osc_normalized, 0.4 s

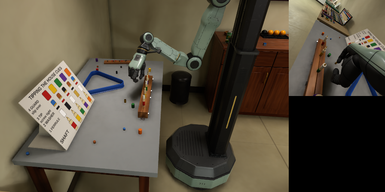R 505 187 119, 1 3 -100, 41 91 3, 12, tips 22 34 129, 23 79 131, 8 53 88, -13 48 79. Base. Camera 346 1323 767, 9 -83 -55, -99 -11 1

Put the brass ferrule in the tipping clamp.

[0.370, 0.172, -0.288, -0.001, 0.002, -0.267, 0.78, 0.000, 0.000, 0.000, 0.000, 0.000, 0.000, 0.000, 0.000, 0.000, 0.000, 0.000, 0.000, 0.000, 0.000, 0.000]
